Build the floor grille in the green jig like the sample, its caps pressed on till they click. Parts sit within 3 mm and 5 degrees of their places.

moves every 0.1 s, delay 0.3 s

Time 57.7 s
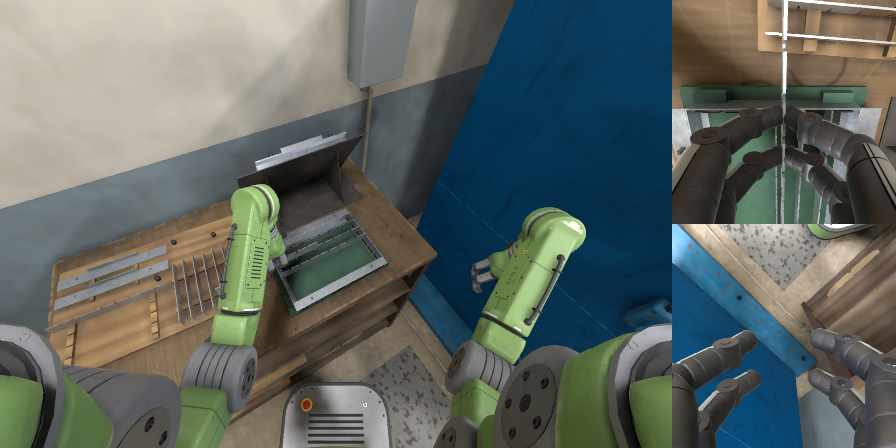C553 R605663326500600500403500522040t518472646i518528647m482528647r482472647e565627268 L464663345497600502452497588000t519505646i518494646m482494646r482505645e458624273 E500553

L552503516499500499500
L548507515499500499500i500541467r500463472
L538512511
L523516507
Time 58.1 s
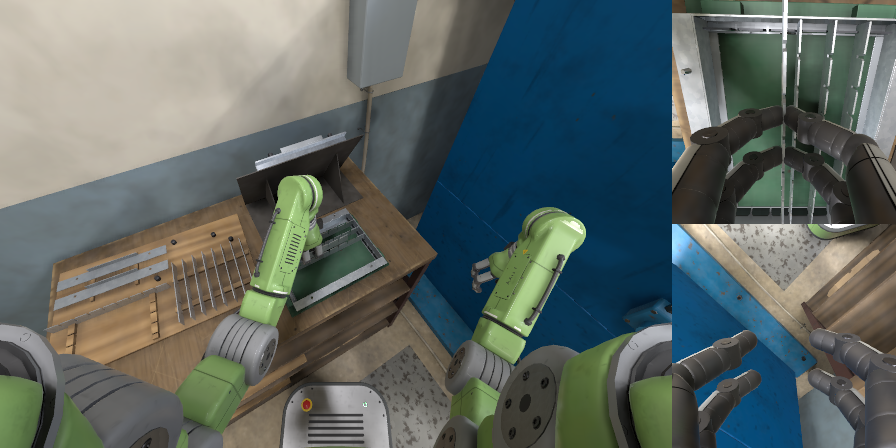C553 R605663326500600500403500522040t518472646i518528647m482528647r482472647e565627268 L490663352499600500452499587000t519505646i518494646m482494646r482505645e466622284 E500553

L510514504
hold
L501503501500500499500
L501502501
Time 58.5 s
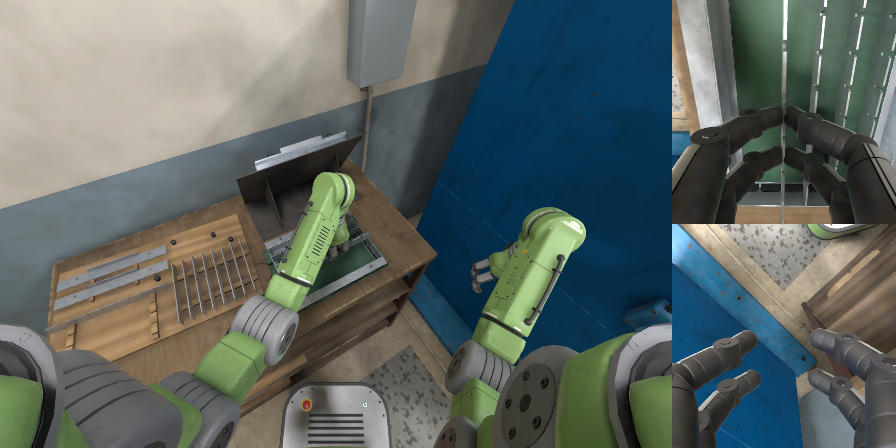C553 R605663326500600500403500522040t518472646i518528647m482528647r482472647e565627268 L500668355499600500451500587000t519505646i518494646m482494646r482506645e471624288 E500553

hold
hold
hold
hold
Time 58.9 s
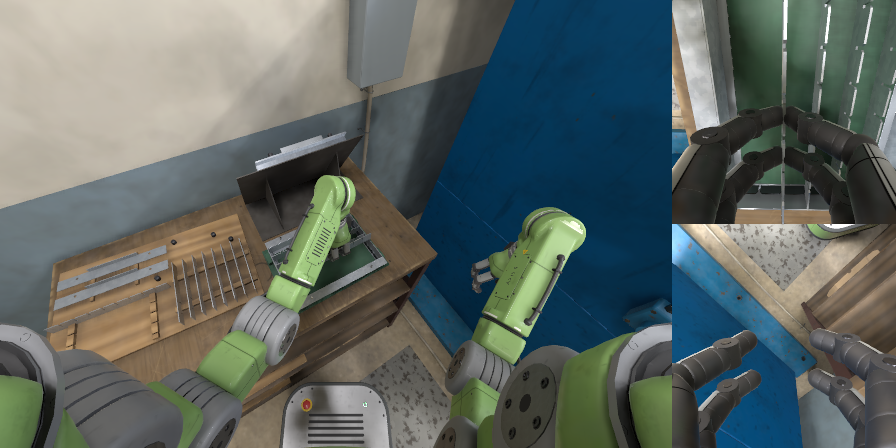C553 R605663326500600500403500522040t518472646i518528647m482528647r482472647e565627268 L501669355500600500451500587000t519505646i518494646m482494646r482506645e471624288 E500553

L501502501
hold
hold
hold
L501502502500500502500
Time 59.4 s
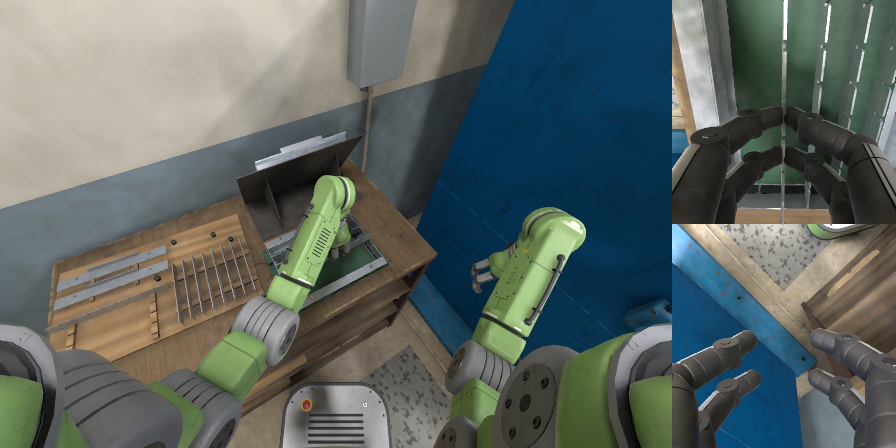C553 R605663326500600500403500522040t518472646i518528647m482528647r482472647e565627268 L501669355500600500451500587000t519505646i518494646m482494646r482506645e471624288 E500553

L500504501501501504500
L500506501502501504500
L501507501501501503500
L501506501
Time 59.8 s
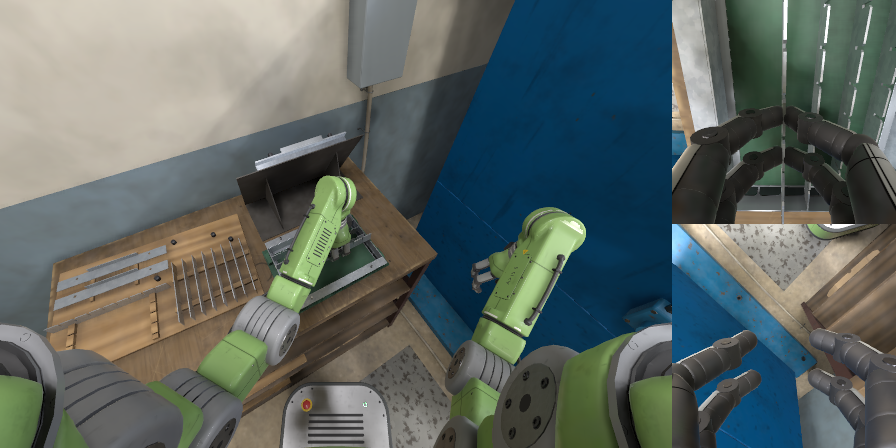C553 R605663326500600500403500522040t518472646i518528647m482528647r482472647e565627268 L500670355497600501452498588000t519505646i518494646m482494646r482506645e471624288 E500553

L502506502
L503506502
L504505502
L504503503
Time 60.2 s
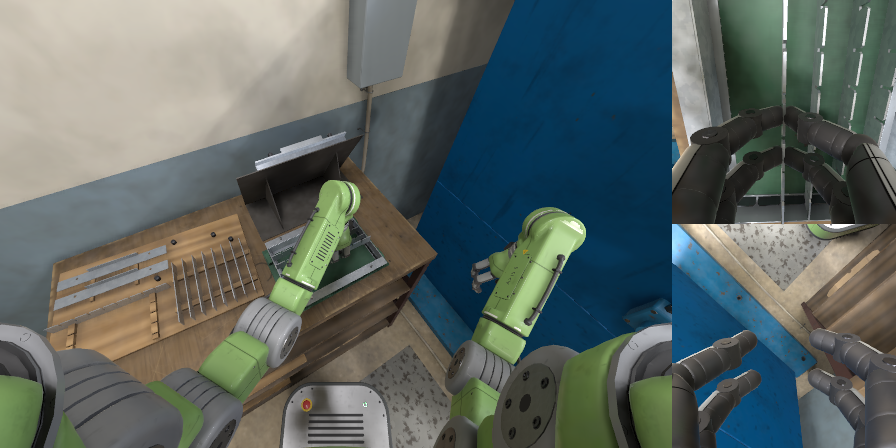C553 R605663326500600500403500522040t518472646i518528647m482528647r482472647e565627268 L500672355495600502453496588000t519505646i518494646m482494646r482506645e472625287 E500553

L503503502i500541466r500463473
L502504502
L501505502500500499500
L501506501
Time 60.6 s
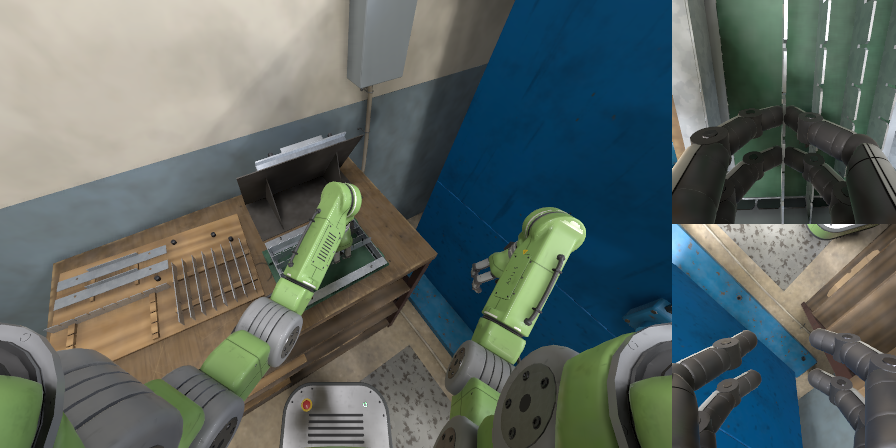C553 R605663326500600500403500522040t518472646i518528647m482528647r482472647e565627268 L501673355495600502453496588000t519505646i518494646m482494646r482505645e472625288 E500553

L501506500501499499500
L500506501501499499500
L500506501
L500507501
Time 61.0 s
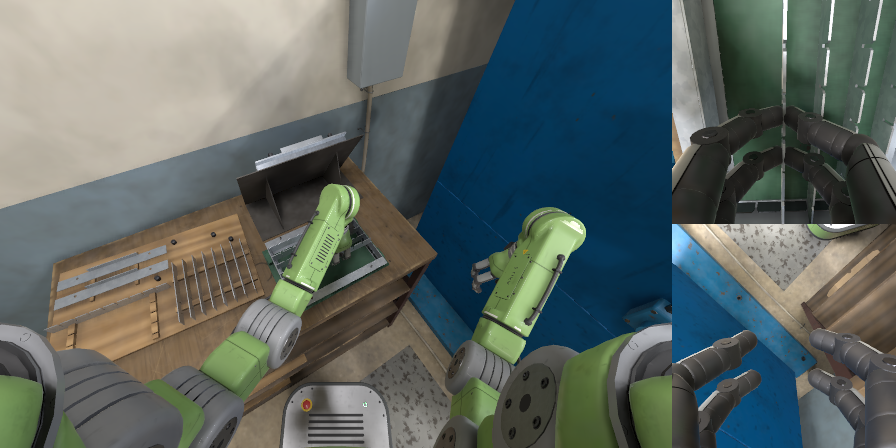C553 R605663326500600499403500522040t518472646i518528647m482528647r482472647e565627268 L501675355496600502452496588000t519505646i518494646m482494646r482506645e471627287 E500553

L501507501
L501507501
L501506501
L501505501
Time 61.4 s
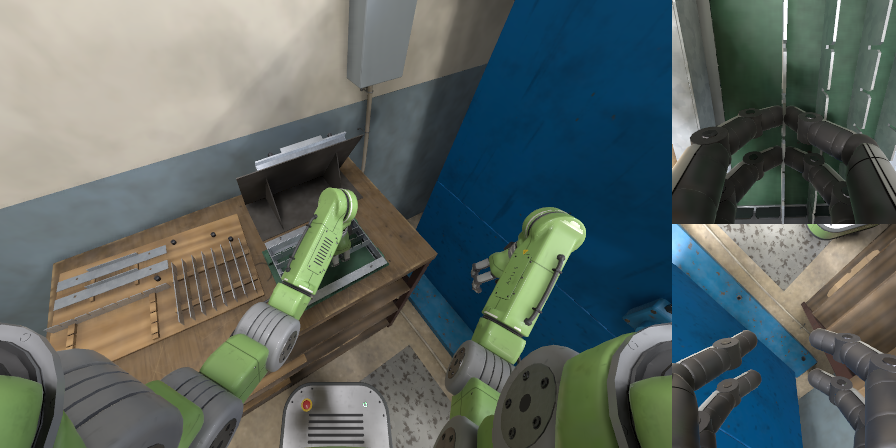C553 R605663326500600500403500522040t518472646i518528647m482528647r482472647e565627268 L501678355497600503452496588000t519505646i518494646m482494646r482506645e471628286 E500553

L501505501
L501505502
hold
hold
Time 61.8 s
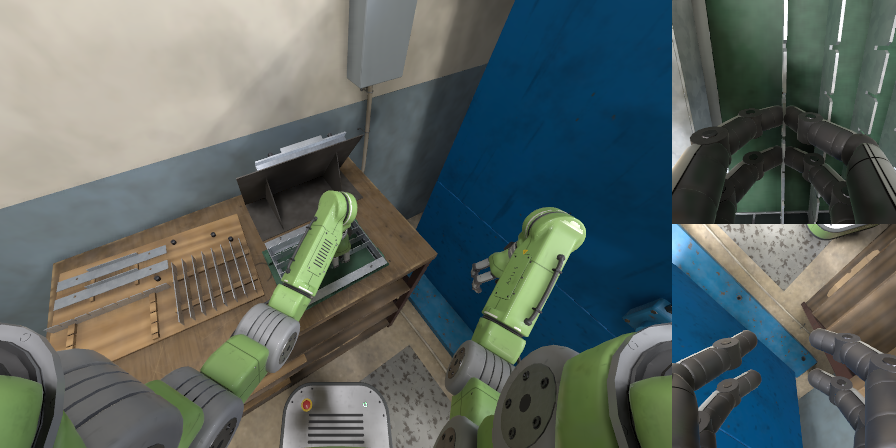C553 R605663326500600500403500522040t518472646i518528647m482528647r482472647e565627268 L501680355497600503452496588000t519505646i518494646m482494646r482506645e471629286 E500553

L501502501t500477486i500533477m500532478r500471482
Lt500492496i500513494m500512494r500489495
L501502501500500500500t500501500i500499500m500499500r500500501
Lt500501500r500501500
L501502501t500501500i500499500m500499500r500501500
Lt500502499i500499499m500499499r500502499
Lt500503499i500497499m500497499r500503499
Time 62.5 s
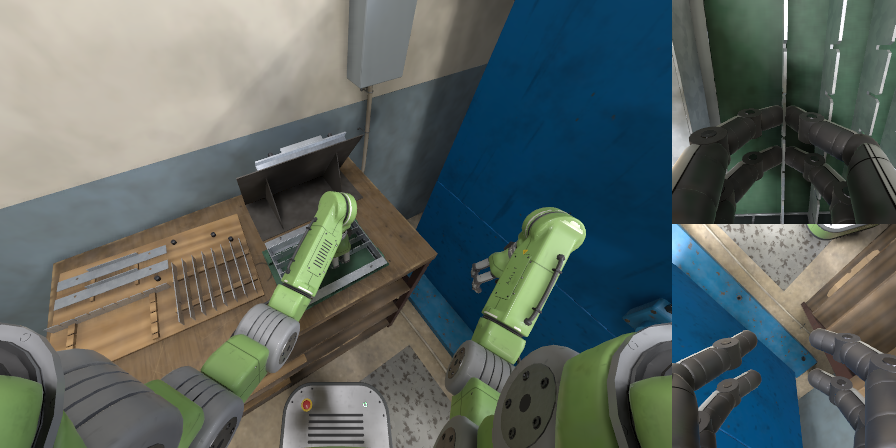C553 R605663326500600500403500522040t518472646i518528647m482528647r482472647e565627268 L501680355497600503452496588000t519507646i518492647m482492646r482507646e471629286 E500553

hold
Lt500502500i500498500m500498500
Lt500501501m500499501r500501501
Lt500501501i500499501m500499501r500501501
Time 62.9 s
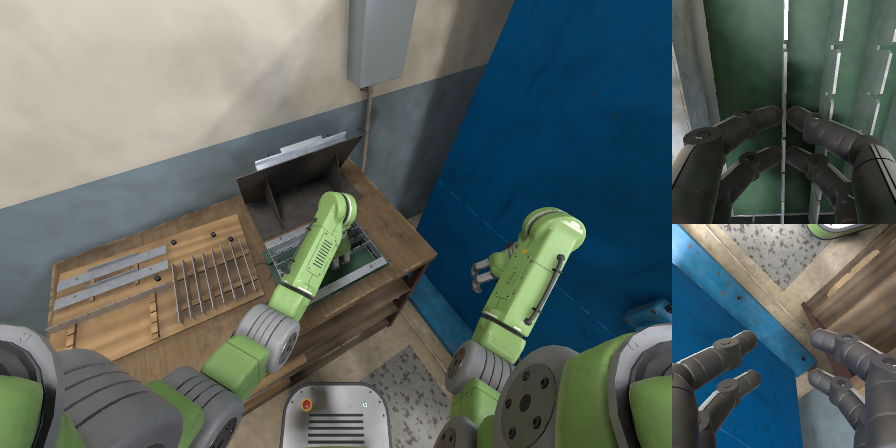C553 R605663326500600500403500522040t518472646i518528647m482528647r482472647e565627268 L501680355497600503452496588004t519510646i518490646m482490645r482510645e471629286 E500553

hold
Lt500501500
L501499502
L501490501
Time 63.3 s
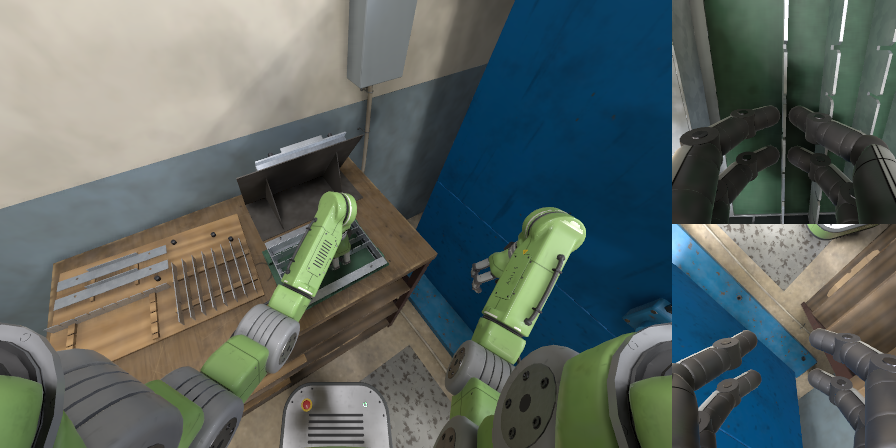C553 R605663326500600500403500522040t518472646i518528647m482528647r482472647e565627268 L501680355497600503452496588007t519511647i518488647m482489646r482512646e471629286 E500553

L499479501
L488475498
L475477495499501500500
L463485492
L455494491
